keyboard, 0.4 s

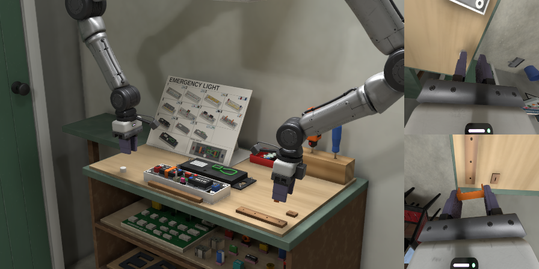R 210 627 1329, -11 99 5, 44 0 90, 46. L -253 625 1679, 0 100 0, -52 0 -85, 22. Base. Camera 737, 0 33 95, 100 1 0

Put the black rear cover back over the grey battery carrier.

R> x10 B -4 112 4.2
